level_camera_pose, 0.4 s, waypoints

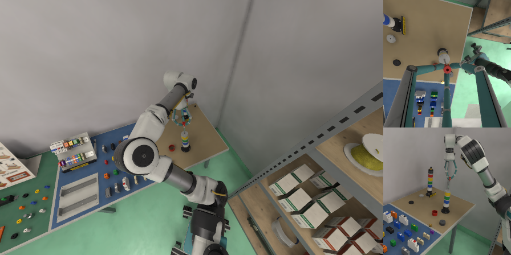R -48 619 496, 10 99 -5, 7 -6 -100, 16, tips 0 -14 199, 13 7 199, -13 7 199. Base. Head -74 53. Camera 948, 0 80 60, 100 0 0
R488655374510599495507494400016t500500500i500500500m500500500 B500500500 E500500

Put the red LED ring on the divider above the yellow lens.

R488663374510599495507494400002t500509497i486492494m513493495
